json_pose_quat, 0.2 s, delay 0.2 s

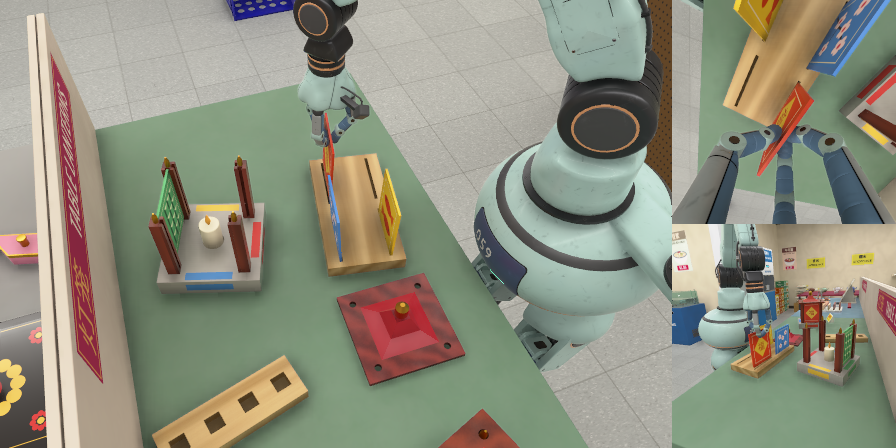R 291 -279 947, 0 0 -100, 98 -20 0, 2, tips 0 -11 147, 7 5 145, -6 4 146. Base. Camera 540 428 1630, -22 -58 -78, -94 35 1
{"arm": {"position": [0.291, -0.279, 0.947], "rotation": [0.000, -0.775, -0.632, -0.001], "gripper": 0.002, "thumb": [0.000, -0.011, 0.147], "index": [0.007, 0.005, 0.145], "middle": [-0.006, 0.004, 0.146]}, "base": [0.000, 0.000, 0.000]}

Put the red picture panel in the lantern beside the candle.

{"arm": {"position": [0.314, -0.267, 1.031], "rotation": [0.003, -0.781, -0.625, 0.001], "gripper": 0.000, "thumb": [0.000, -0.003, 0.142], "index": [-0.002, -0.001, 0.141], "middle": [0.004, -0.003, 0.139]}}
